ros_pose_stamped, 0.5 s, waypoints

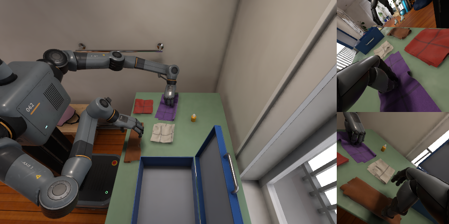R 438 26 116, -1 0 -100, 100 1 -1, 77, tips 16 0 123, 28 93 125, 6 93 125, -17 93 121. L 610 320 18, 1 -3 -100, 13 99 -3, 0, tips 16 -38 124, 24 -50 125, 6 -49 125, -13 -47 121. Base. Camera 666 -450 825, -5 65 -76, 100 5 -2
right_pose: {position: {x: 0.4382, y: 0.0259, z: 0.1161}, orientation: {x: -0.704, y: -0.710, z: 0.004, w: 0.003}}
right_gripper: {position: 0.0769}
right_thumb: {thumb_x: 0.0165, thumb_y: -0.0002, thumb_z: 0.1235}
right_index: {index_x: 0.0278, index_y: 0.0931, index_z: 0.1246}
right_middle: {middle_x: 0.0056, middle_y: 0.0932, middle_z: 0.1248}
right_ring: {ring_x: -0.0167, ring_y: 0.0933, ring_z: 0.1214}
left_pose: {position: {x: 0.6096, y: 0.3205, z: 0.0179}, orientation: {x: 0.063, y: 0.998, z: -0.015, w: 0.004}}
left_gripper: {position: 0.0000}
left_thumb: {thumb_x: 0.0157, thumb_y: -0.0378, thumb_z: 0.1241}
left_index: {index_x: 0.0237, index_y: -0.0496, index_z: 0.1247}
left_middle: {middle_x: 0.0056, middle_y: -0.0486, middle_z: 0.1255}
left_ring: {ring_x: -0.0126, ring_y: -0.0473, ring_z: 0.1212}
base: {forward: 0.0000, left: 0.0000, turn_left: 0.000}

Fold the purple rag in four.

right_pose: {position: {x: 0.4390, y: 0.0263, z: 0.1156}, orientation: {x: -0.704, y: -0.710, z: 0.004, w: 0.003}}
right_gripper: {position: 0.0770}
right_thumb: {thumb_x: 0.0166, thumb_y: -0.0002, thumb_z: 0.1235}
right_index: {index_x: 0.0283, index_y: 0.0933, index_z: 0.1246}
right_middle: {middle_x: 0.0056, middle_y: 0.0934, middle_z: 0.1248}
right_ring: {ring_x: -0.0164, ring_y: 0.0930, ring_z: 0.1214}
left_pose: {position: {x: 0.6091, y: 0.3226, z: 0.0335}, orientation: {x: 0.059, y: 0.998, z: -0.011, w: 0.005}}
left_thumb: {thumb_x: 0.0191, thumb_y: -0.0579, thumb_z: 0.1166}
left_index: {index_x: 0.0228, index_y: -0.0394, index_z: 0.1210}
left_middle: {middle_x: 0.0056, middle_y: -0.0429, middle_z: 0.1224}
left_ring: {ring_x: -0.0131, ring_y: -0.0480, ring_z: 0.1212}
